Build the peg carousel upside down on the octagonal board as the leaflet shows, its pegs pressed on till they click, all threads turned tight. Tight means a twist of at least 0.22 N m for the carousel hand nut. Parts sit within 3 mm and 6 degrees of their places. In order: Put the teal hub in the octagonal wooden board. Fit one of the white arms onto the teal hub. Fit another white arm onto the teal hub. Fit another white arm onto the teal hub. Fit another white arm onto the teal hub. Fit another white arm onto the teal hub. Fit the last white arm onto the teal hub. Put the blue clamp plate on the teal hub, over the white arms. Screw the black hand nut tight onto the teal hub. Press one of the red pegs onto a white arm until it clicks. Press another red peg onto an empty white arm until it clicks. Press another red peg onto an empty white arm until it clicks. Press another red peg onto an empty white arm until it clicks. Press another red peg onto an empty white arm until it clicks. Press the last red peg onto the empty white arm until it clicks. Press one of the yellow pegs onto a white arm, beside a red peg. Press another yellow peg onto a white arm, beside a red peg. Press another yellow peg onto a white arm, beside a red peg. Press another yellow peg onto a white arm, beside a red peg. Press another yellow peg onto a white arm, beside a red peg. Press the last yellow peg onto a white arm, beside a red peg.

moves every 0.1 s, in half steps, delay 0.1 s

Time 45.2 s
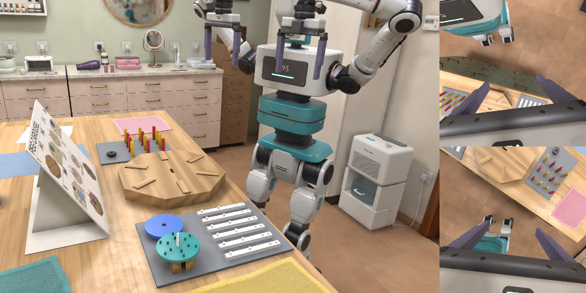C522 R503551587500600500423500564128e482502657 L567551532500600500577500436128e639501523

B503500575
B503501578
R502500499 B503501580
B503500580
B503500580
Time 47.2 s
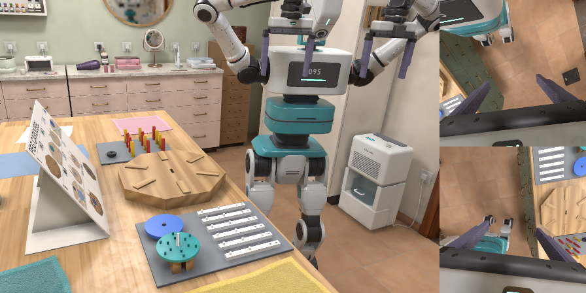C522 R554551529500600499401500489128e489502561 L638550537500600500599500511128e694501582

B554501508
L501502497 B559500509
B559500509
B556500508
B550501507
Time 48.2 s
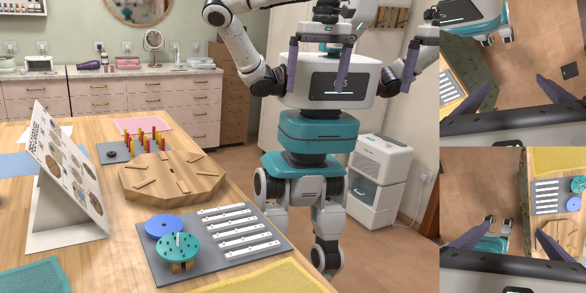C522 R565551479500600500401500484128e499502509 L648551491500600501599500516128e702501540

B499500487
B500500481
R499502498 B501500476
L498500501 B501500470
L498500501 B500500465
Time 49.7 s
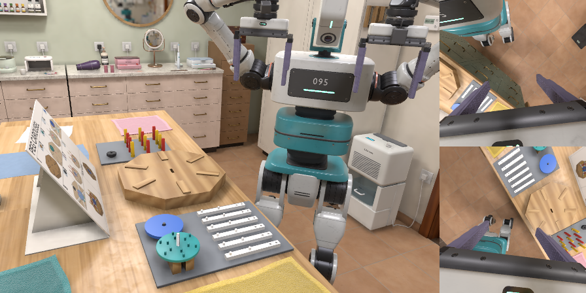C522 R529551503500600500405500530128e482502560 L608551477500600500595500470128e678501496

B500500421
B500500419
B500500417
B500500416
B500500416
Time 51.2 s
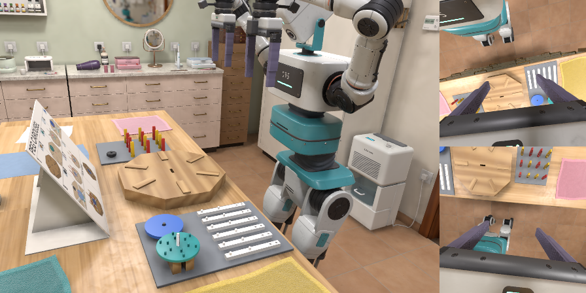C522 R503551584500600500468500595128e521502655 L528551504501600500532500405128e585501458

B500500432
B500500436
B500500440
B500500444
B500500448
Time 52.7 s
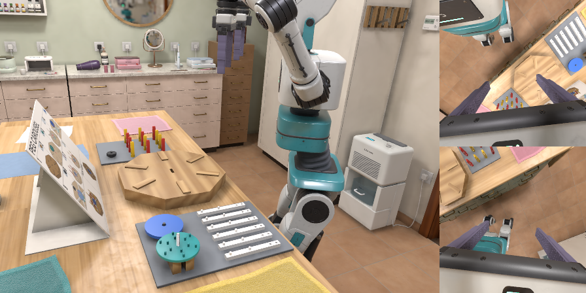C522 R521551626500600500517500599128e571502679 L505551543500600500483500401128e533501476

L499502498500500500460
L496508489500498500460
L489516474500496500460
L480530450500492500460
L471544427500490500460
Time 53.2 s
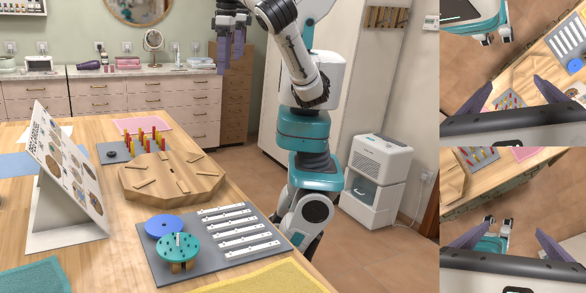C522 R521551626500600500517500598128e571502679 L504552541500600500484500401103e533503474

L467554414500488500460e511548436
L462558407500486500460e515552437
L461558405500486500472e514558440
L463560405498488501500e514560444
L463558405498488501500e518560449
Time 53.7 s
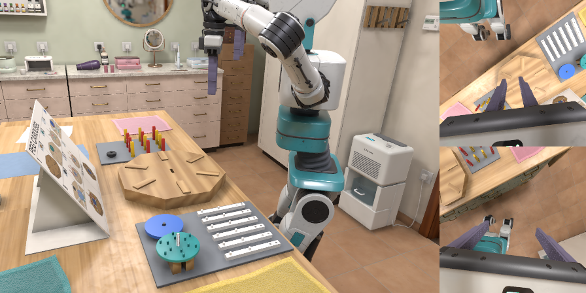C522 R521551626500600500517500598128e571502679 L495567518501600501496501400033e536517457

L463558405498486501500e520560455
L464558402498486501500e517564460
L466556400498488501500e517568464
L469554398498486501500
L471550398498486501500
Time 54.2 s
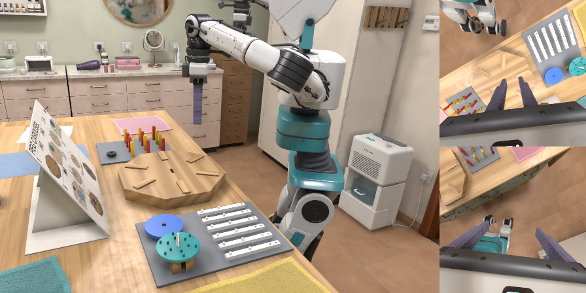C522 R521551626500600500517500598128e571502679 L485583492501600501508501400033e541534445

L475546396498488501500
L478546393498488501500
L482542392498486501500
L487538388498486501500
L493532388499486503500
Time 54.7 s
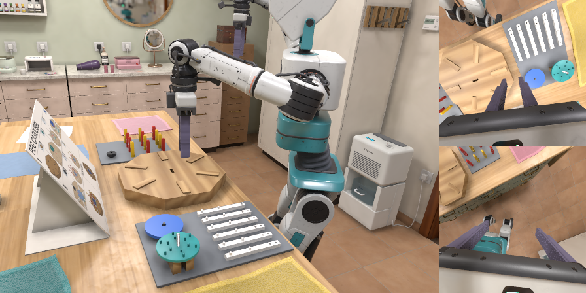C522 R521551626500600500517500598128e571502679 L479596463501600501520501402033e547548439

L499528386499486503500
L504522383498488501500
L509520384498488501500
L510520386498488501500
L509524390498488501500
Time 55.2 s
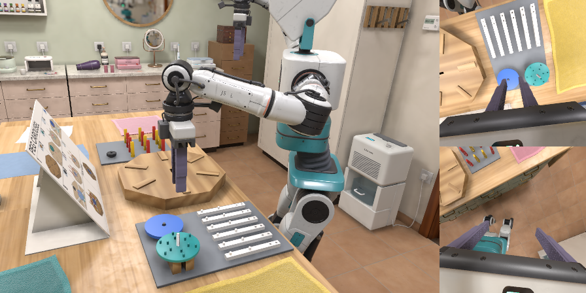C522 R521551626500600500517500598128e571502679 L479604432501600501532501405033e552555437

L507530408496488501500
L505536432496492501500
L501534461498496501500
L499526485
L497514499
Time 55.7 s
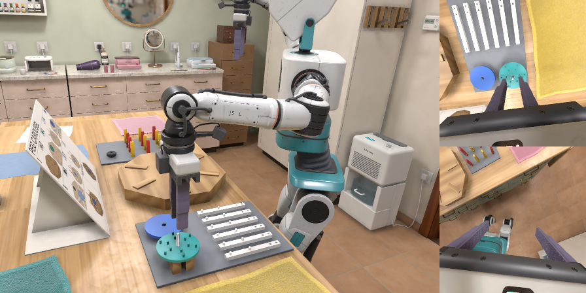C522 R521551626500600500517500598128e571502679 L482613410501600501540500408033e551555437

hold
hold
hold
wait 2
L498498501
hold
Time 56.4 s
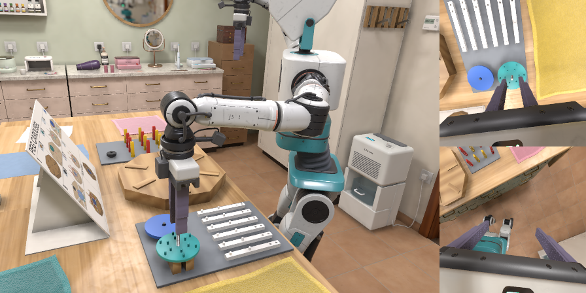C522 R521551626500600500517500598128e571502679 L482615410500600500540500408033e551555437

hold
hold
L499514503
L499530503
L500540500
L500542500
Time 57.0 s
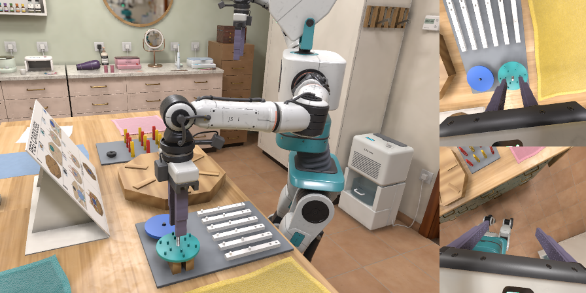C522 R521551626500600500517500598128e571502679 L481618411500600500540500408033e551556437

L501532502
L501520502501500502468
hold
L500502500
hold
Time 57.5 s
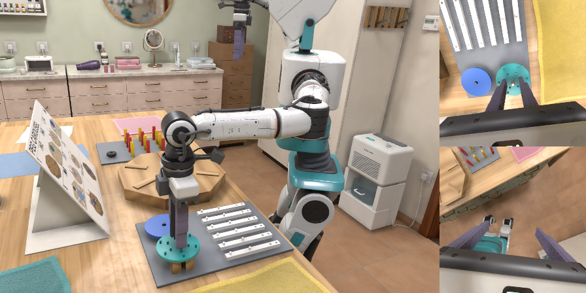C522 R521551626500600500517500598128e571502679 L481625411500600501540501408033e552557437

hold
hold
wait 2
L500498500
L500486500
L500466500
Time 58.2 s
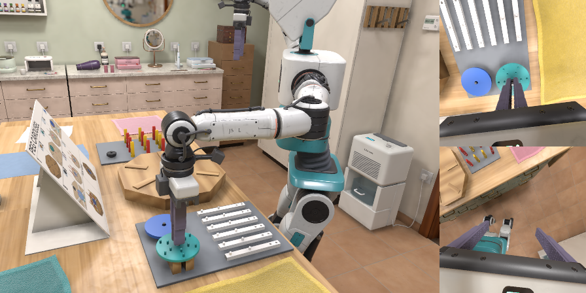C522 R521551626500600500517500598128e571502679 L481625411500600501540501408007e552557437

L499436503
L496416512
L492428550
L486454590
L481476611499500498500
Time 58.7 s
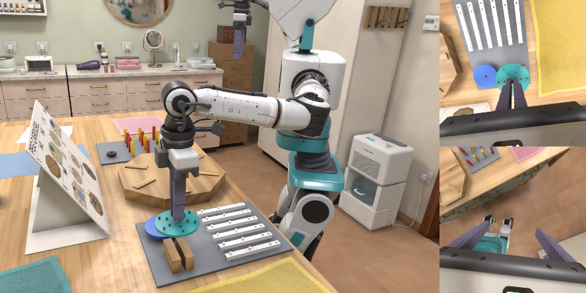C522 R521551626500600500517500598128e571502679 L480609415499600500540501408007e551555437

L479492618
L480502620
L479506623
L479506623
L479506623e463472516
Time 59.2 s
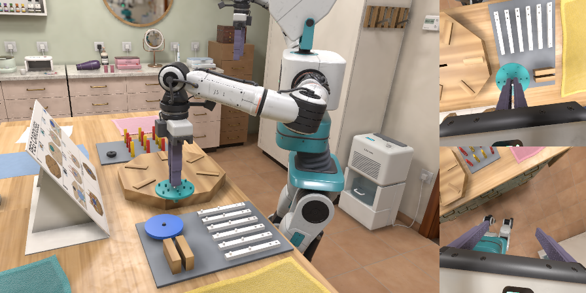C522 R521551626500600500517500598128e571502679 L475606447500600499540499408007e548553438

L479506623e456468520
L479506623e454466525
L480508622e448466532
L480506620e445466537
L480510620
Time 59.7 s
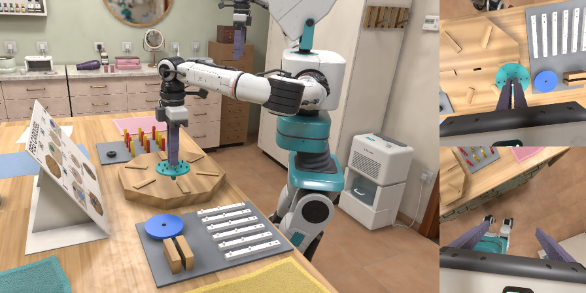C522 R521551626500600500517500598128e571502679 L470607479500600499540499408007e536545444

L480514616503500501500
L481520600
L486526579
L492528548
L497524520e491498510
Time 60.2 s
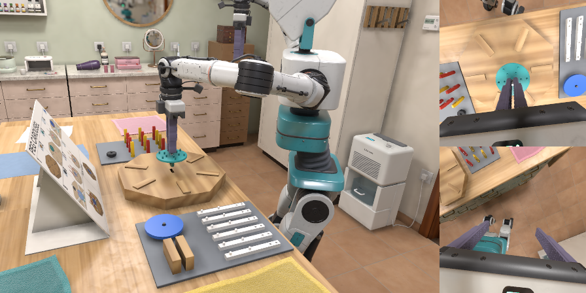C522 R521551626500600500517500598128e571502679 L465612507500600500540500408007e520539457

L499514504
hold
hold
hold
L499504498
L502508499
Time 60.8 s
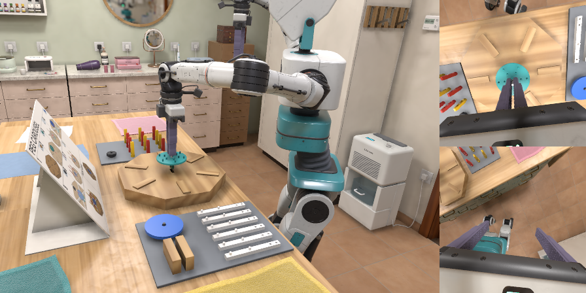C522 R521551626500600500517500598128e571502679 L465615510500600500540500408007e519539458

L502510499498500501500
L502510499
L502512499
L500512500
L500512500
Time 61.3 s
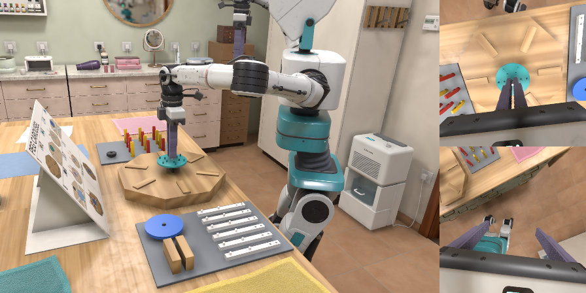C522 R521551626500600500517500598128e571502679 L465618510499600499540500408007e519540458

L500510500
L500510500
L500512500
L500512500500502500500
L500512500
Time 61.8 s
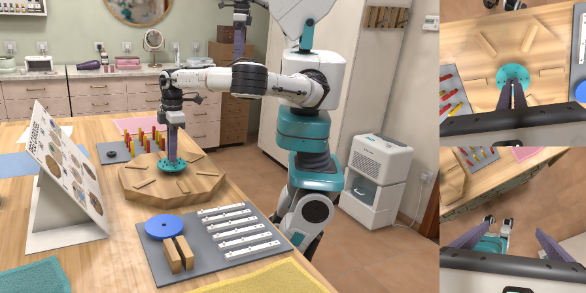C522 R521551626500600500517500598128e571502679 L465621510499600499540500408007e518541458

L500510500
L500510500500502500500
L500510500
L500512500
L500512500
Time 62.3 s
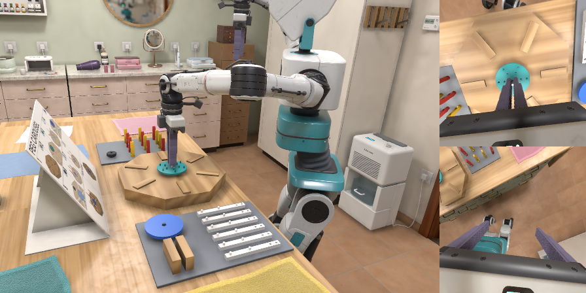C522 R521551626500600500517500598128e571502679 L465624510500600499539500408007e518543458

L500510500
L500510500
L500512500
L502516499
L500500500
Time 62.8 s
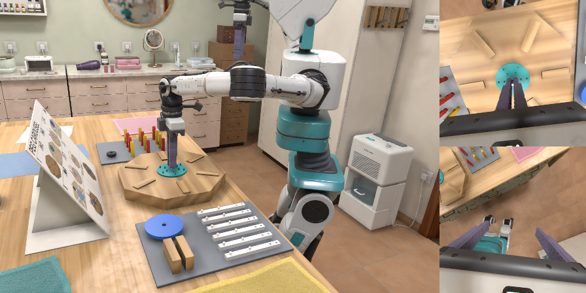C522 R521551626500600500517500598128e571502679 L465626510500600500539500408007e518544458

hold
hold
hold
hold
hold
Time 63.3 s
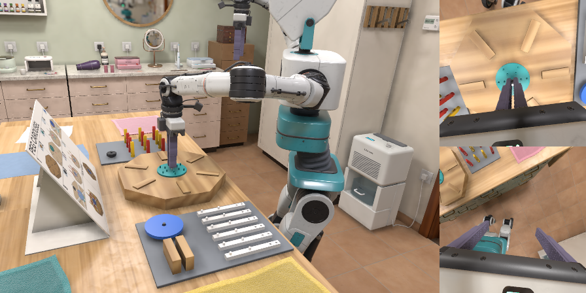C522 R521551626500600500517500598128e571502679 L465626510499600499539500408007e518544458

L500500500500500500522
hold
hold
hold
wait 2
L500496500
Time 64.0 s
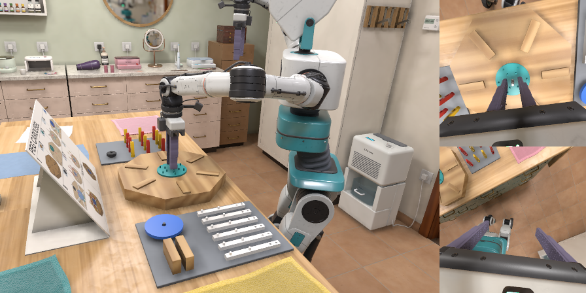C522 R521551626500600500517500598128e571502679 L465626510499600499539500408029e518544458

L500484500
L500462500
L502434499
L514426486
L546450458
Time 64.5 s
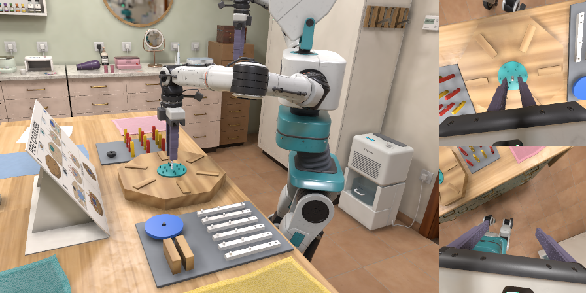C522 R521551626500600500517500598128e571502679 L465616509499600500539500408029e519541458

L572480435e573516437
L580502426e583530436
L582516426499498498500e589544440
L582522428
L582526428
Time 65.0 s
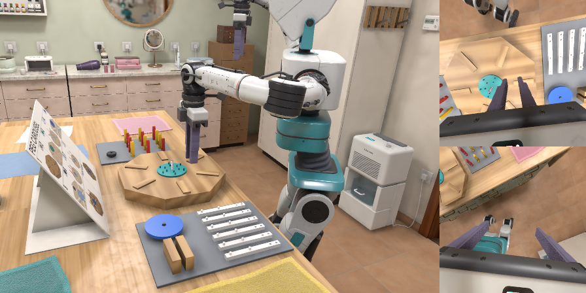C522 R521551626500600500517500598128e571502679 L485613492499600500539500408029e538547443

L582528426
L580532426499498498500
L577538430
L570544436
L556550450
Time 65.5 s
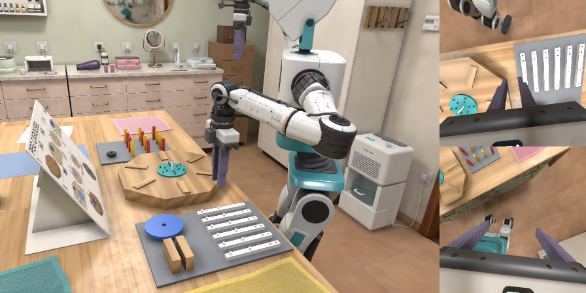C522 R521551626500600500517500598128e571502679 L506622473499600500540501408029e567567435

L537548467
L518536485499500498500
L504524494
hold
hold
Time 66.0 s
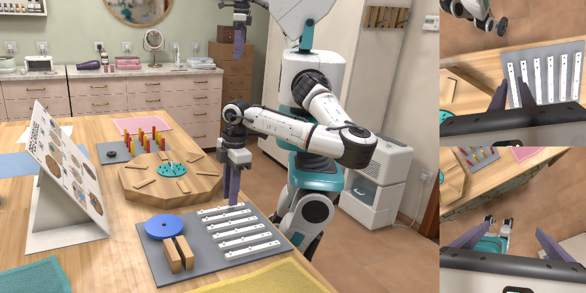C522 R521551626500600500517500598128e571502679 L513632466500600500540500408029e581573436

hold
L498508501
L499518503
L501524502
L499524503
L498520501
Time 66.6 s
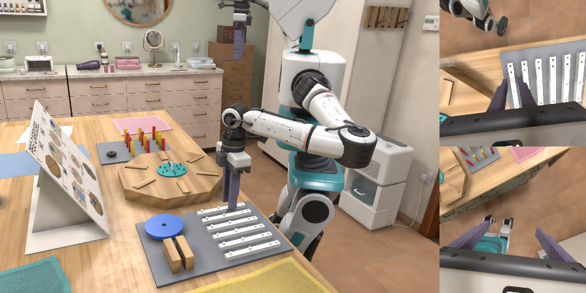C522 R521551626500600500517500598128e571502679 L512635467500600500540500408029e581572436

L500512500500500500472
L500506500
hold
hold
hold
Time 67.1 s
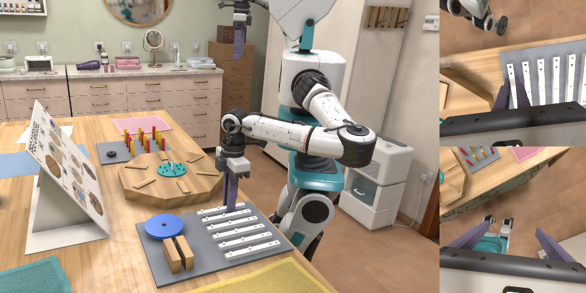C522 R521551626500600500517500598128e571502679 L512638467500600500540500408013e581572436

hold
L500496500
L500486500
L495472504
L474458516500496500500
L446452528500490500500
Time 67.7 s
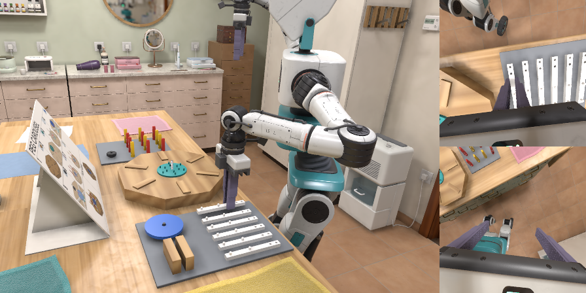C522 R521551626500600500517500598128e571502679 L512635467500600500540500408013e580572435

L423458539499484498500
L408466546500478500500
L403472550501474502500
L402478553503474501500
L400482553503474501500e394440541
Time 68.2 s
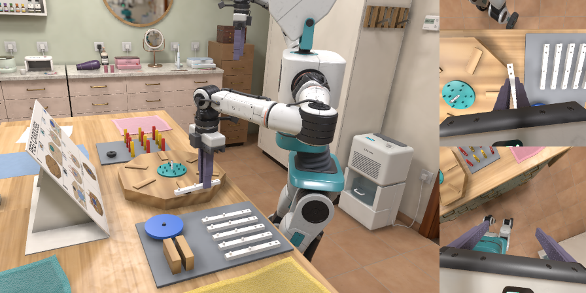C522 R521551626500600500517500598128e571502679 L491624478501600499555499417013e553558436

L400484551501474502500e401442549
L401486549499474503500
L405494549501474502500
L416502543501478502500
L434510535501484502500
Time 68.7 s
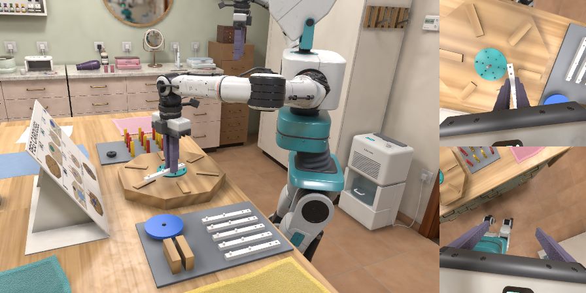C522 R521551626500600500517500598128e571502679 L465621492501600500574499433013e526545451

L461516521501490502500
L483520506
L496514499
hold
hold
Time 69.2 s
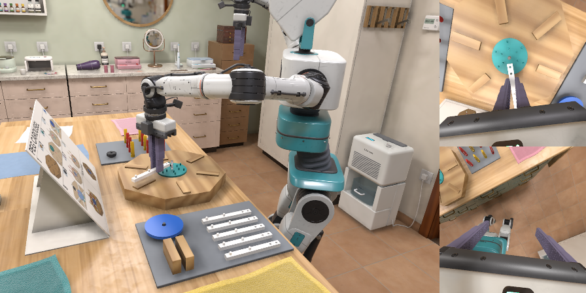C522 R521551626500600500517500598128e571502679 L455624497501600500579500439013e518545458

hold
hold
hold
L501500497
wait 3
L500502500
L499506498499500503500
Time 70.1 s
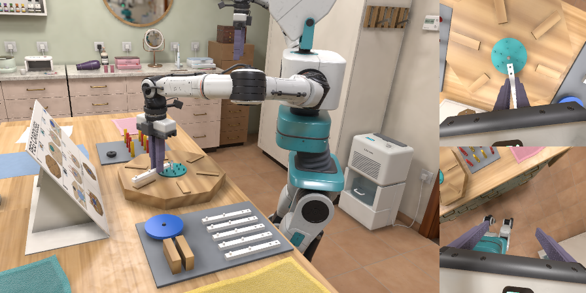C522 R521551626500600500517500598128e571502679 L455624497501600500579500439013e518545458

L499510498
L500512500
L500512500e497496503
L500512500
L500510500
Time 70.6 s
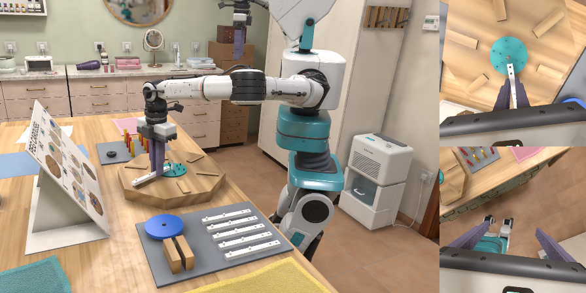C522 R521551626500600500517500598128e571502679 L455627496500600500579500439013e518545458

L500512500
L500512500
L500512500
L500516500
L500502500
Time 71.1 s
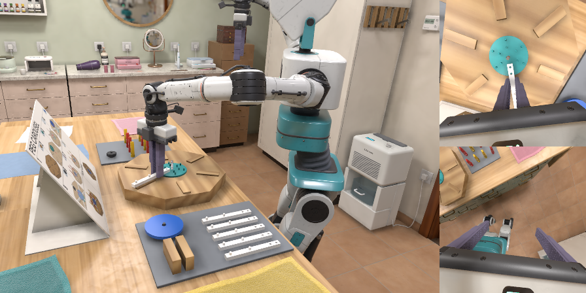C522 R521551626500600500517500598128e571502679 L455629496499600500579500439013e518546458

hold
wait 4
L500502500500500500514
hold
hold
hold
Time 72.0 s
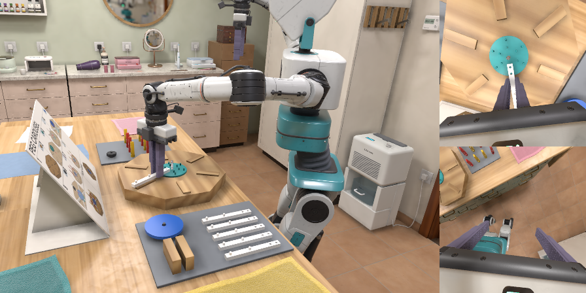C522 R521551626500600500517500598128e571502679 L455629496499600500579500439013e518546458

hold
L500500500
L500496500
L500482500
L502464499
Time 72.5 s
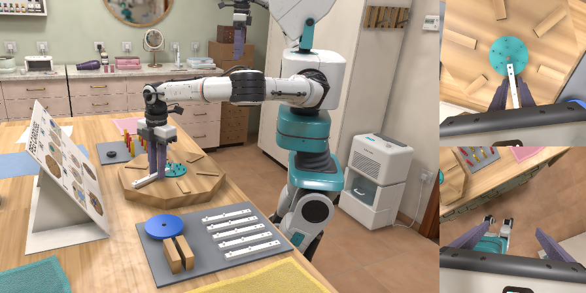C522 R521551626500600500517500598128e571502679 L455629496499600500579500439027e518546458

L504436499
L514420491
L549442470499506498500
L585476446499512498500e576508439
L600500436500518500500
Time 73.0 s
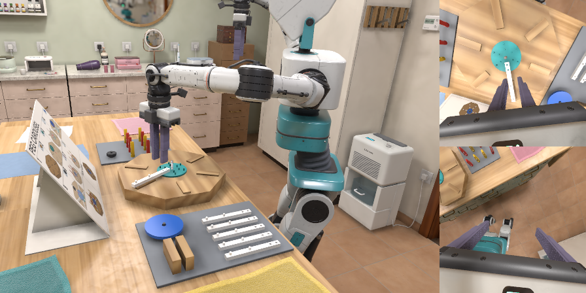C522 R521551626500600500517500598128e571502679 L460614494500600500578500438027e523543453

L602514435500522500500
L603522437499526498500
L603526437499526496500
L603528437499526498500
L600530436499528498500e613576482
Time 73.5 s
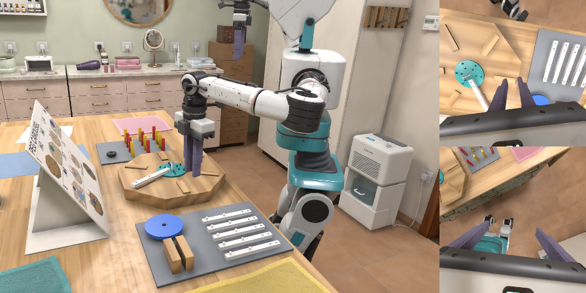C522 R521551626500600500517500598128e571502679 L487617476499600500564501423027e551556437

L598534437499528498500e612578498
L594536442499526498500e612562508
L580540452499520496500e596534512
L562542460499514496500e579512512
L532536478499508498500e545496507
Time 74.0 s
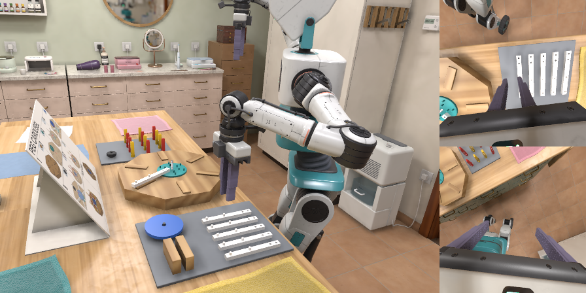C522 R521551626500600500517500598128e571502679 L512626461499600501544501410027e582573436

L512526491497504499500e520490501
L504514499e504492499
hold
L500500500
hold
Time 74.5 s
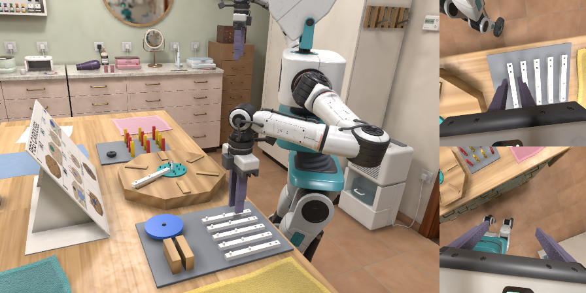C522 R521551626500600500517500598128e571502679 L517632458500600500540500409027e588572437

L500502500
L498510501
L498518501
L498522501
L498524501
